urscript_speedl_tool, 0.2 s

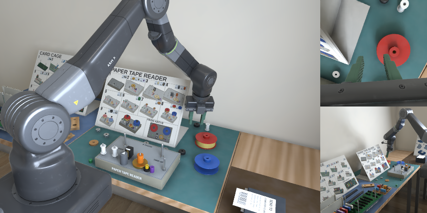R 174 531 973, -1 97 23, 100 0 5, 38. Base. Camera 1389, 2 43 90, 100 -4 0

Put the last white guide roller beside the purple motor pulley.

speedl(in_tool([0.197, 0.160, 0.093, 0.23, 0.24, -0.82]), a=5)
rq_move(167)
set_base([0.000, 0.000, 0.00])
